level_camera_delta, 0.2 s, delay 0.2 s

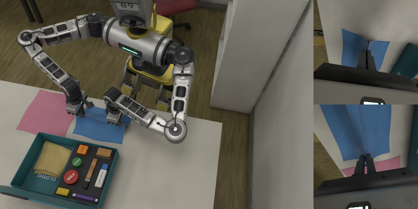R -360 1077 691, 0 100 0, -27 0 -96, 8. L -180 1076 641, -1 100 0, -26 0 -96, 3. Base. Camera 1132, 0 82 57, 100 0 0

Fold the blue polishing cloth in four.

R498469493500500500494 L498470493500500500497 B500500500
